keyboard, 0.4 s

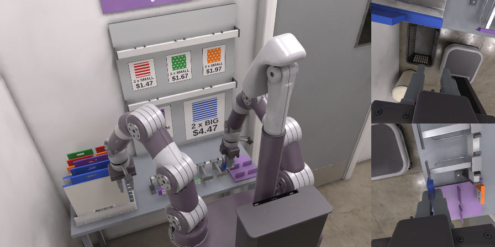R 141 1039 1028, -6 100 -1, -30 -1 95, 9. L -288 919 803, 0 100 0, 95 0 30, 30. Base. Camera 1184, -4 61 79, 100 6 0

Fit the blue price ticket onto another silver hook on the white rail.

R> a73 f2 s29 j2 x2
